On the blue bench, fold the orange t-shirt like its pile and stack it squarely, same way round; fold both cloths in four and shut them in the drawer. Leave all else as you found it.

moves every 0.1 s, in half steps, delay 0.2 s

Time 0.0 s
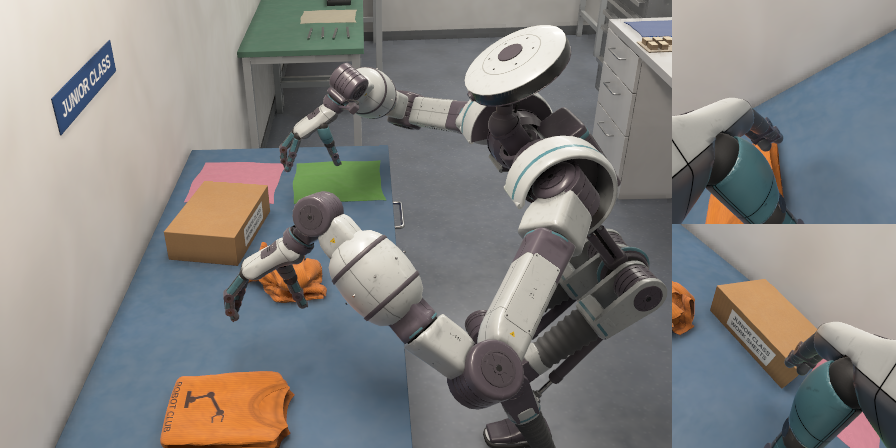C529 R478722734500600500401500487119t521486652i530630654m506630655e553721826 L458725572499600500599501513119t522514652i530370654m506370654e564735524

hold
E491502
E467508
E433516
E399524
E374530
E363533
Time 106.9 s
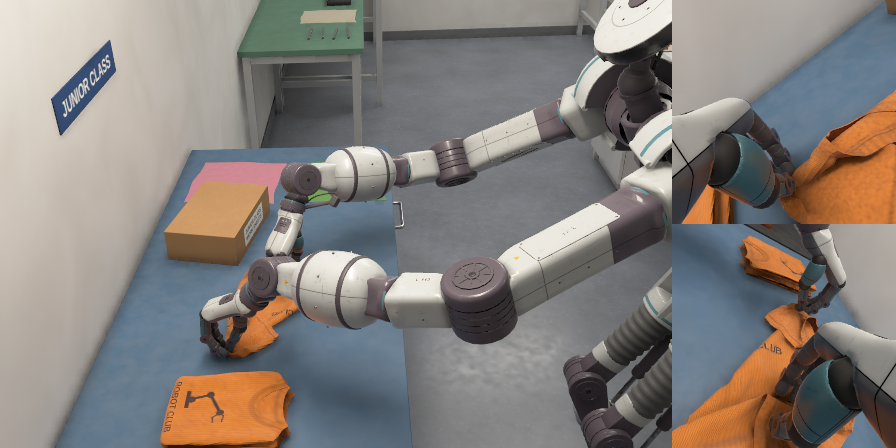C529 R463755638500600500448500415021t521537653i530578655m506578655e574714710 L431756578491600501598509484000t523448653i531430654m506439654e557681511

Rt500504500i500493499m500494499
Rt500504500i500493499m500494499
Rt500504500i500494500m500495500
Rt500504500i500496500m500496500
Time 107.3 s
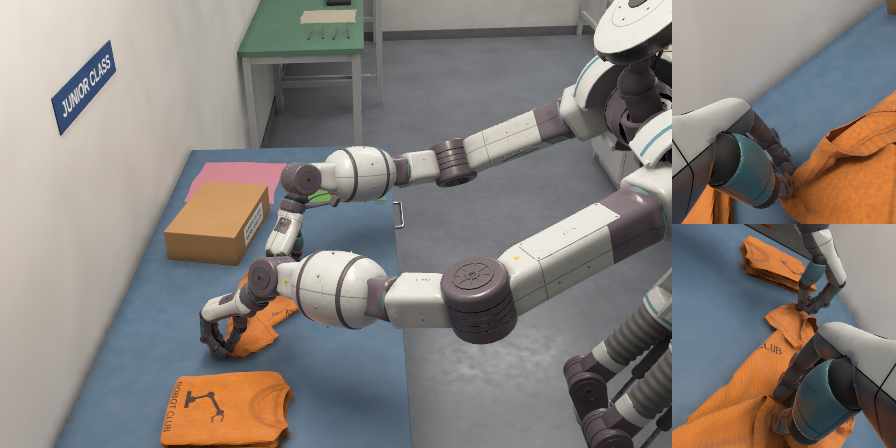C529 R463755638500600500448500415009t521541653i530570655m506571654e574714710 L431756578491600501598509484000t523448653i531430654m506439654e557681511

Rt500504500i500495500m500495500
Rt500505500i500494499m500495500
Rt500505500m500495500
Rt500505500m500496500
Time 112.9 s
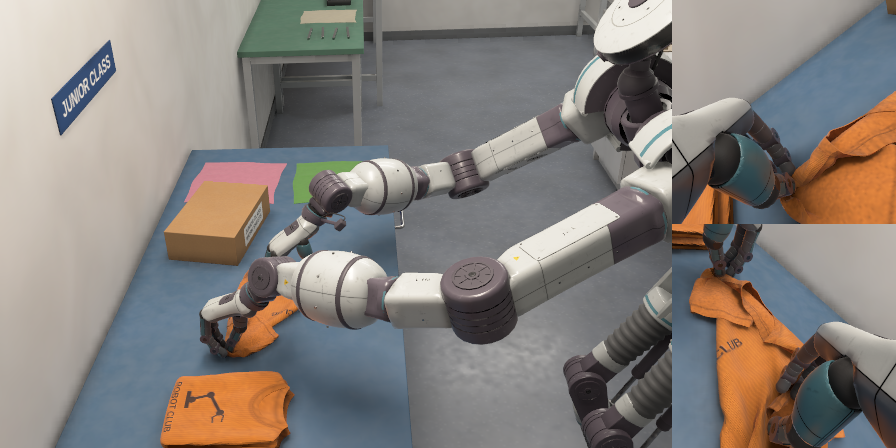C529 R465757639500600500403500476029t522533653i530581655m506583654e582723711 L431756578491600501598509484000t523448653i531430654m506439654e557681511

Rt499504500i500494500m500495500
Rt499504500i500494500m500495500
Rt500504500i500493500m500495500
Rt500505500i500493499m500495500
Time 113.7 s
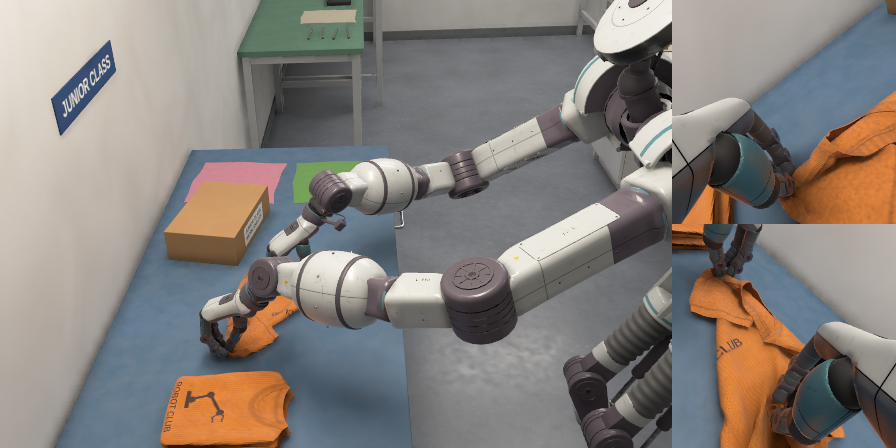C529 R465757639500600500403500476006t521542653i530566655m506571655e582723711 L431756578491600501598509484000t523448653i531430654m506439654e557681511

Rt500505500m500495500
Rt500507499m500494499
Rt500505498i500498499m500499499
Rt502516495i499492497m500496498
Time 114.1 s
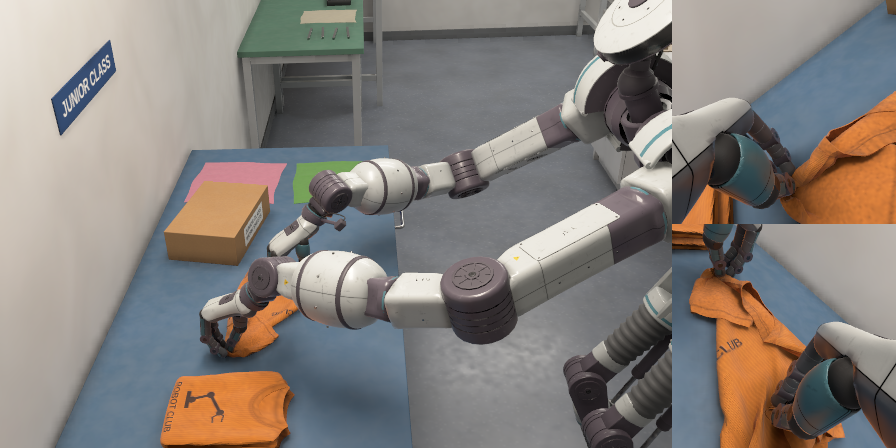C529 R465757639500600500403500476000t521544654i530561654m506566655e582723711 L431756578491600501598509484000t523448653i531430654m506439654e557681511

Rt503523492i499488495m500494497
Rt504528489i499485493m501492496
Rt505526490
hold
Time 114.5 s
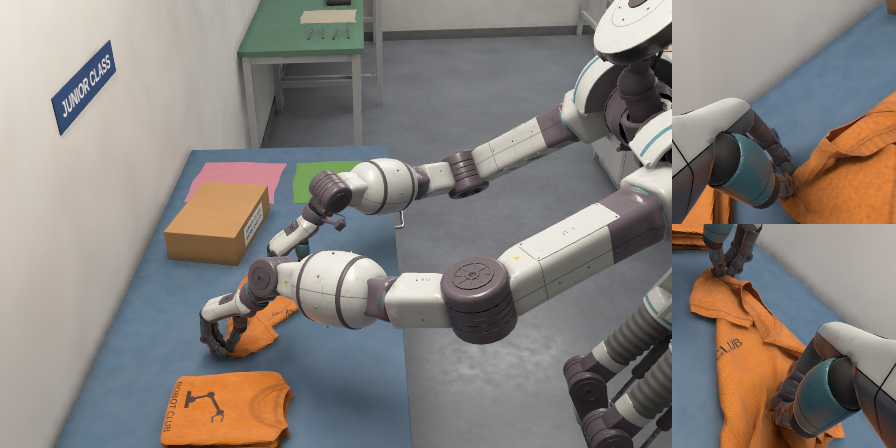C529 R465757639500600500403500476000t519549653i530559654m506560653e582723711 L431756578491600501598509484000t523448653i531430654m506439654e557681511

hold
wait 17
R502494498
R504486494
R506476492
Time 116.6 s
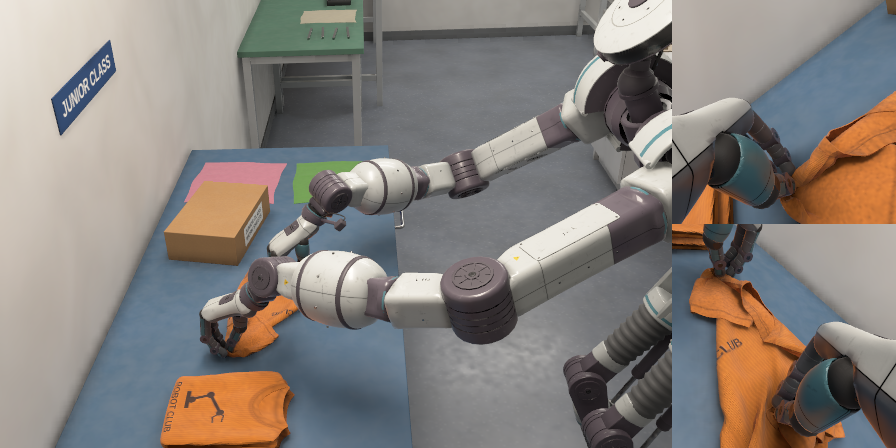C529 R465757639500600500403500476000t518550653i528560654m507560652e582723711 L431756578491600501598509484000t523448653i531430654m506439654e557681511

R508470488e490488504
R510468488
R510468488
R508470490500500498500
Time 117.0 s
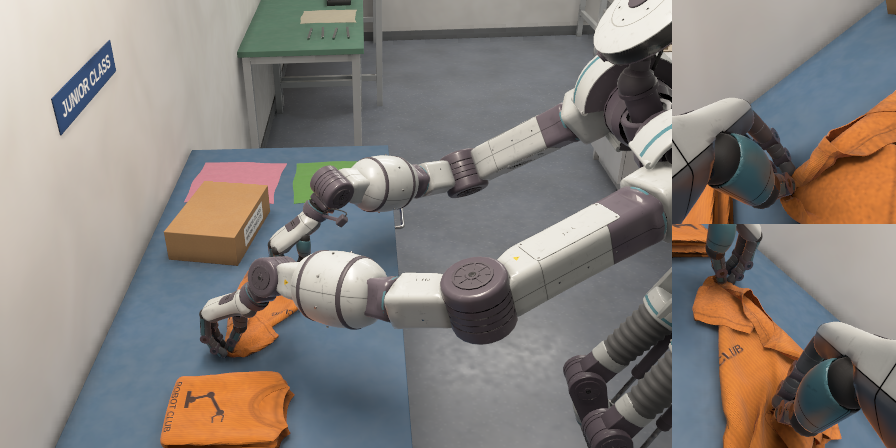C529 R467752637499600500403499476000t519550653i528560654m507560653e581721712 L431756578491600501598509484000t523448653i531430654m506439654e557681511

R506474492t505517494i501489495m500498499
R506482492i501492496
R504488494t505519493i500491495
R502492498t504520492i499490494m500497498
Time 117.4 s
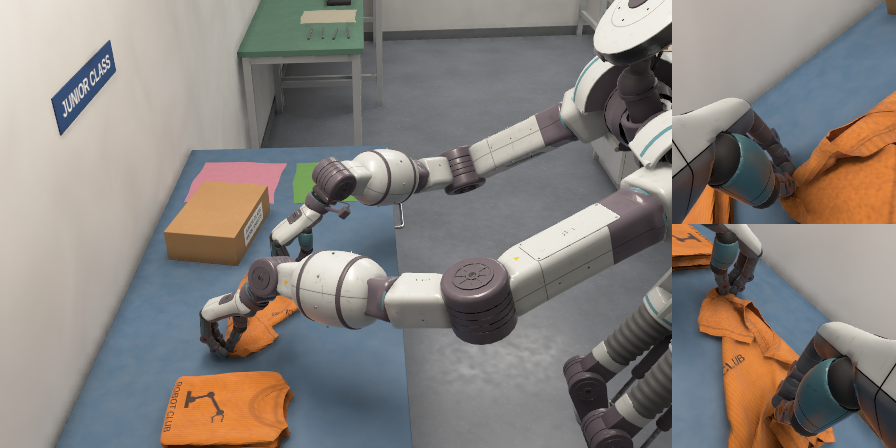C529 R468746635500600500403500476000t519550653i530560654m507560653e580720712 L431756578491600501598509484000t523448653i531430654m506439654e556681511

Rt503513495i499493497m500498499
R500500500t502505498i500498499m499501500
Rt501498500i500501500m499502501
R500500500i500501500m499503501
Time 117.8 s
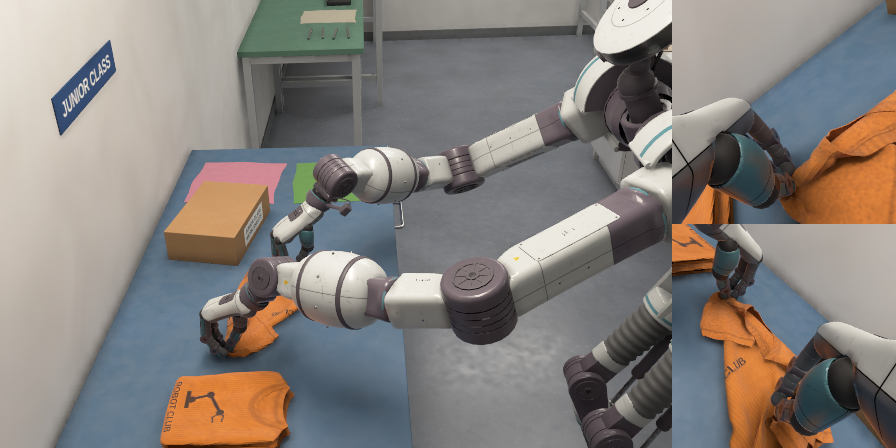C529 R469745635500600500403500476000t520552652i530563654m506562653e579720712 L431756578491600501598509484000t523448653i531430654m506439654e556681511

R502502506500504500500t501493501i501507502m500508502
R506502514500506500500t501482501i501519502m499520503
R510506522500510500500t501476501i500522501m500522501
R510508526500514500500i499517500m501515499
R512512526500518500500i499512499m501511499
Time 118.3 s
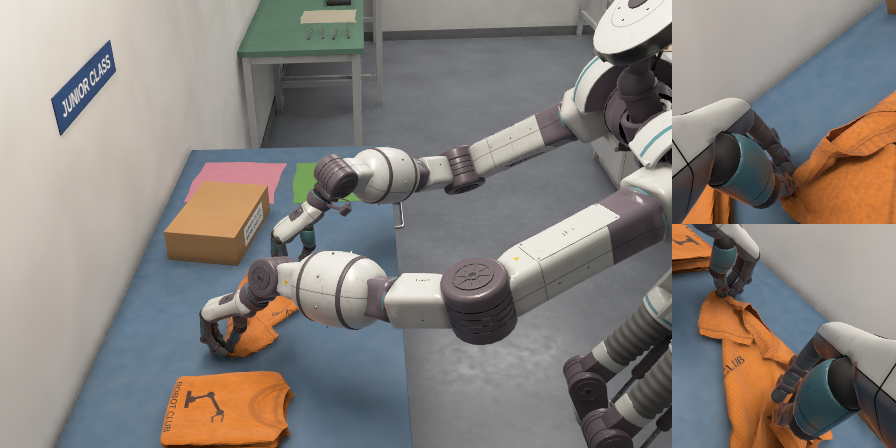C529 R469745636500600500402500479015t520540653i531575656m505576656e581721713 L431756578491600501598509484000t523448653i531430654m506439654e557681511

R510516522500520500500
R506524514500516500500m500504500
R504530506502510500500i500501500
R502534502t501501500i500499500
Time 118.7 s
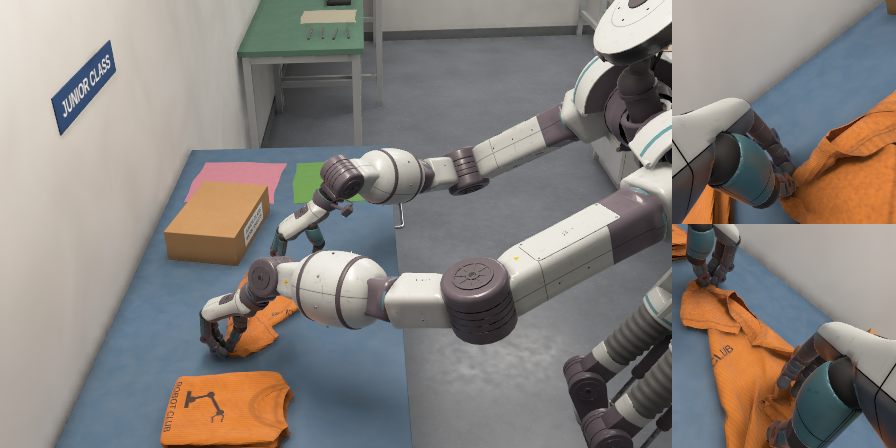C529 R472747641500600499400500491044t521525653i530590655m506589655e584723714 L431756578491600501598509484000t523448653i531430654m506439654e556681511

R500532502500502500500
R500528502500502500500
R500526500500502500500
R500520498500502500500
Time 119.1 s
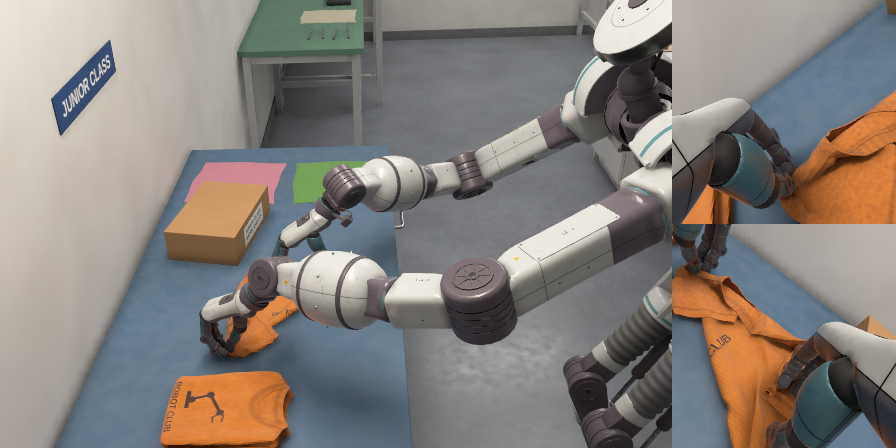C529 R472754642500600500400500495044t521526653i530590655m506590655e586726714 L431756578491600501598509484000t523448653i531430654m506439654e556681511

R500514500
R500508500
hold
Ri499501499
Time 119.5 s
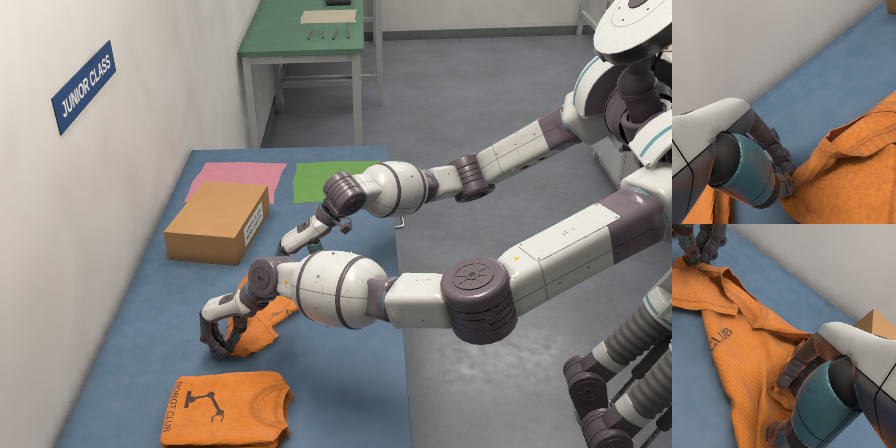C529 R472758642500600500400500497044t521526653i530590655m506590654e587727713 L431756578491600501598509484000t523448653i531430654m506439654e556681511

hold
hold
Ri500501500
Ri500502500
R500504500t500504500i500498500m500496500
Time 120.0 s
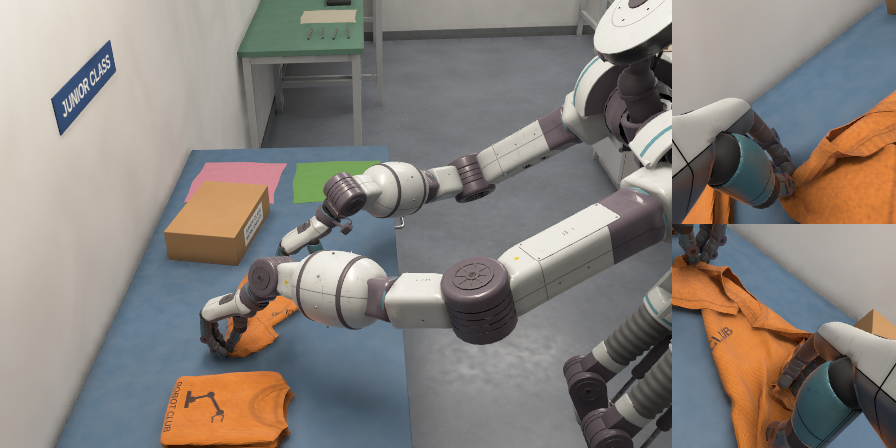C529 R472758642500600500400500497044t521526653i529590654m506590654e587727713 L431756578491600501598509484000t523448653i531430654m506439654e556681511

R500506500t500505500i500497501m500495500
hold
Rt500504500i500496500m500496500
Rt500504500i500494500m500496500
Rm500496500
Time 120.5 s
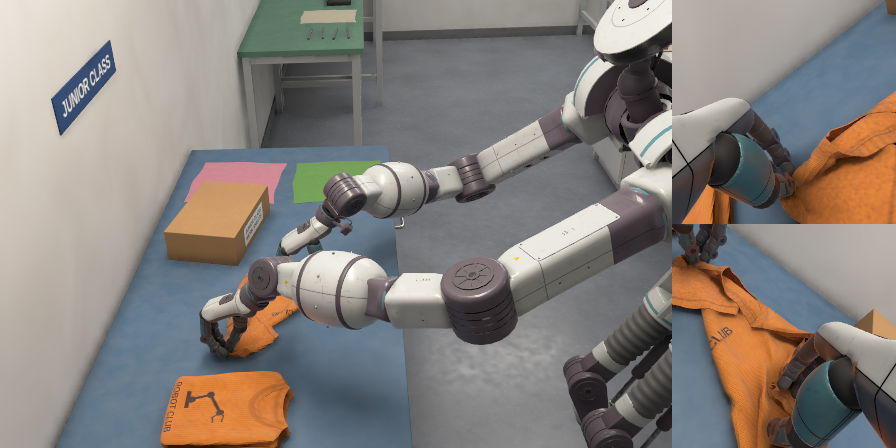C529 R472758642500600500400500497036t521530653i529588655m506586654e587727713 L431756578491600501598509484000t523448653i531430654m506439654e556681511

Rt500504500i500495500m500496500
Rt500504500i500495500m500496501
Rt500504500i500495500m500496501
Rt500504500i500495500m500496501
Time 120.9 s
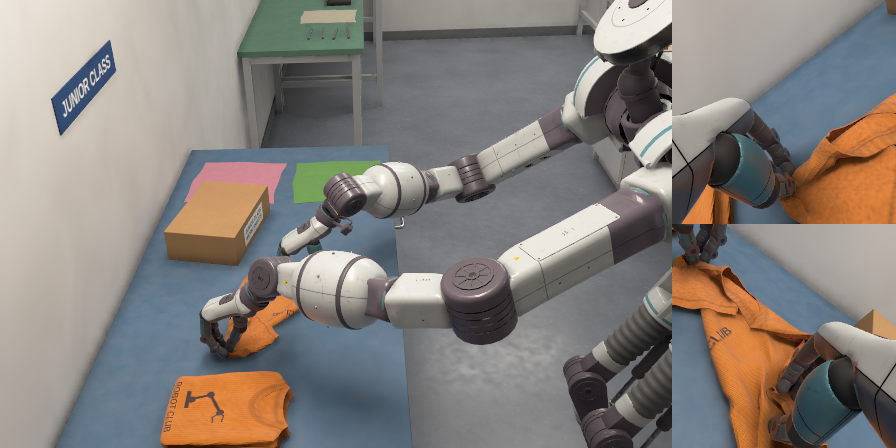C529 R472758642500600500400500497027t522534653i529581655m506582654e587727713 L431756578491600501598509484000t523448653i531430654m506439654e556681511

Rt500504500i500494500m500495500
Rt500504500i500494500m500495500
Rt500504500i500494500m500495500
Rt499505500i500494500m500495500
